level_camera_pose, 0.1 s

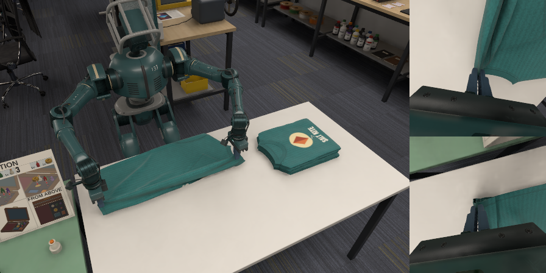R -432 1012 740, 1 100 -1, -43 2 90, 4. L 144 1013 1011, 0 100 -1, -42 1 91, 4. Base. Camera 1084, 0 66 75, 100 1 0
R392753435501600499457502590004 L536753503500600499458501591004 B500500500

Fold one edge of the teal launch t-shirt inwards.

R393758432500600499457501590005 L537758500500600500458500591006
